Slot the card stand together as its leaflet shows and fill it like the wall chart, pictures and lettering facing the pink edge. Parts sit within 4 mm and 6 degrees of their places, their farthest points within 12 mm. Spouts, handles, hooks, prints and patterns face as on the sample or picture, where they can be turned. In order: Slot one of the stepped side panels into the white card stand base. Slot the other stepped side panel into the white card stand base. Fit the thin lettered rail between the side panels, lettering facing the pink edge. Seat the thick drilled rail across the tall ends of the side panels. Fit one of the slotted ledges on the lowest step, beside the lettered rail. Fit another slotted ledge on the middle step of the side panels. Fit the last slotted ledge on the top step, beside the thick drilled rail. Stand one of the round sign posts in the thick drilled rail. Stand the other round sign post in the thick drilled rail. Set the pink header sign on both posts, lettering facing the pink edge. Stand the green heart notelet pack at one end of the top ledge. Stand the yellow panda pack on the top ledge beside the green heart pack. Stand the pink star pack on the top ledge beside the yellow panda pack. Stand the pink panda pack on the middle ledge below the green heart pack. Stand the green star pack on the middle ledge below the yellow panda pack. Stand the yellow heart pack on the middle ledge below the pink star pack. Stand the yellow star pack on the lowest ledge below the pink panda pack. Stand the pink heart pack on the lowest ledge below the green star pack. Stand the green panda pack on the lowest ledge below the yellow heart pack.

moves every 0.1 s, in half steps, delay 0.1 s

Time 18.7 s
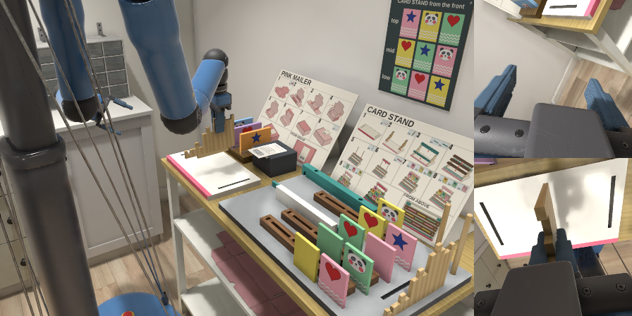C526 R484631563501600500552500415012e465588489 L397638605586550510462576448094e386597530

R448516595
R452520592
R458526582
R467530568
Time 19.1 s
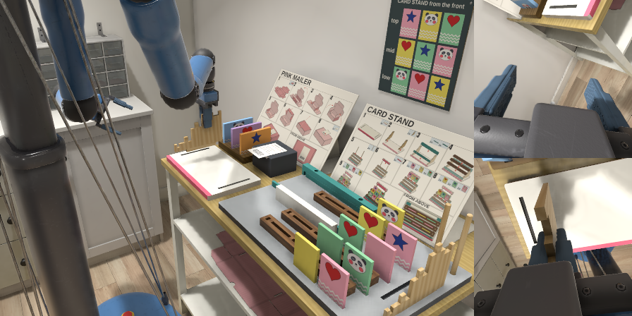C526 R473635583500600499552499414012e463577507 L397638605586550510462576448094e386597530

R477528545
R488524521
R497514507
R499504502
